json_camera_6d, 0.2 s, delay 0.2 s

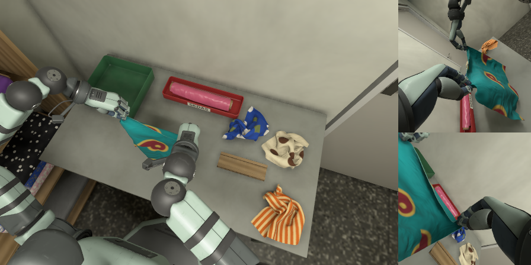R -34 20 690, 4 22 97, 14 -97 22, 0, tips 11 37 105, 15 44 106, 3 42 106, -10 39 102. L -240 -49 720, 22 41 88, -97 2 23, 0, tips 13 -37 103, 18 -49 105, 3 -47 104, -11 -44 102. Base. Camera 957, -1 -41 -91
{"right": {"position": [-0.034, 0.020, 0.690], "rotation": [-0.990, -0.127, 0.069, 0.139, -0.967, 0.215], "gripper": 0.000, "thumb": [0.011, 0.037, 0.105], "index": [0.015, 0.044, 0.106], "middle": [0.003, 0.042, 0.106], "ring": [-0.010, 0.039, 0.102]}, "left": {"position": [-0.240, -0.049, 0.720], "rotation": [-0.078, 0.910, -0.407, -0.973, 0.020, 0.231], "gripper": 0.000, "thumb": [0.013, -0.037, 0.103], "index": [0.018, -0.049, 0.105], "middle": [0.003, -0.047, 0.104], "ring": [-0.011, -0.044, 0.102]}, "base": [0.000, 0.000, 0.000]}

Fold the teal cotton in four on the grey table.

{"right": {"position": [-0.036, 0.034, 0.702], "rotation": [-0.991, -0.119, 0.065, 0.132, -0.963, 0.236], "gripper": 0.000, "thumb": [0.014, 0.055, 0.097], "index": [0.016, 0.032, 0.101], "middle": [0.004, 0.036, 0.102], "ring": [-0.010, 0.039, 0.102]}, "left": {"position": [-0.244, -0.035, 0.732], "rotation": [-0.085, 0.911, -0.403, -0.982, -0.009, 0.186], "gripper": 0.000, "thumb": [0.014, -0.045, 0.099], "index": [0.017, -0.041, 0.102], "middle": [0.003, -0.047, 0.104], "ring": [-0.011, -0.045, 0.102]}, "base": [0.000, 0.000, 0.000]}
